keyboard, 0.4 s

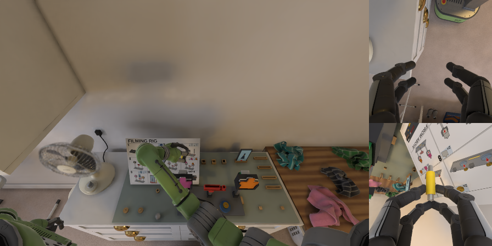R 2 626 424, 58 66 49, -65 1 76, 10, tips 19 -13 145, 18 14 145, -18 6 145, -18 -3 145. L -546 749 81, 0 100 0, 16 0 -99, 59, tips 18 38 146, 18 -37 147, -18 -37 147, -18 37 147. Base. Camera 888, 0 70 72, 100 0 0

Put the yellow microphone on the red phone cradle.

R> d97 r8 s23 e21 x10 L> x1
